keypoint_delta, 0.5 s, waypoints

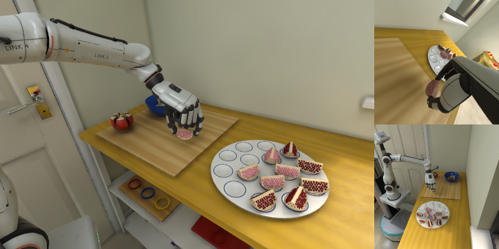R -37 361 613, -1 100 -1, 96 1 -30, 37, tips 21 26 176, 22 106 178, 9 64 89, -14 60 80, -31 60 72. Base. Camera 452, -4 48 88, 100 9 0

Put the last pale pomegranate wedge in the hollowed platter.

R603500453514500481489499520t500508499i501493499m500500500r499502499l501500500 B500500500
